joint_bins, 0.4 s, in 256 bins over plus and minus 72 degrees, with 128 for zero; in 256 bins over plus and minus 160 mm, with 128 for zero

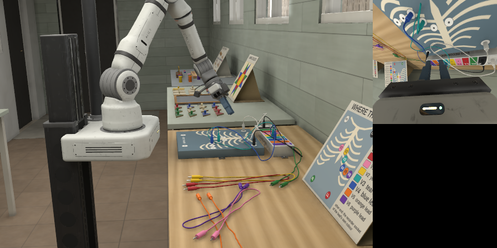R joints -49 30 122 -62 44 113, 458 252 954, 49 -36 -79, 28 93 -25, 20. Torso joints 542. Base. Camera 410 -1461 1312, -8 97 -23, 100 7 -3

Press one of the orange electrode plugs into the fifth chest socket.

146 129 129 151 143 99 47 128 128 128 128
